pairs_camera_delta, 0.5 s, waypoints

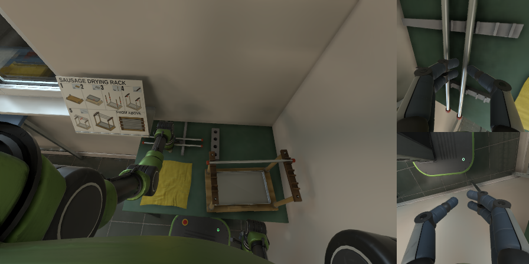R 231 577 908, 1 44 90, 20 -88 43, 16, tips 0 -18 145, 12 16 146, -12 16 146. L -166 74 1104, 3 10 100, -6 99 -9, 14, tips 0 16 144, 12 -15 145, -12 -16 145. Base. Camera 1825, 0 -50 -86

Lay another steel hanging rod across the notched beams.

R: position x=+0 y=+0 z=+0 grip=-1 index index_x=+0 index_y=+0 index_z=+0 middle middle_x=+0 middle_y=+0 middle_z=+0 | L: position x=+0 y=+5 z=+10 rotation rx=-1.9 ry=+0.1 rz=-0.1 grip=+3 thumb thumb_x=+0 thumb_y=+0 thumb_z=+1 index index_x=+0 index_y=+0 index_z=+1 middle middle_x=+0 middle_y=+1 middle_z=+1 | base forward=+0 left=+0 turn_left=+0.0
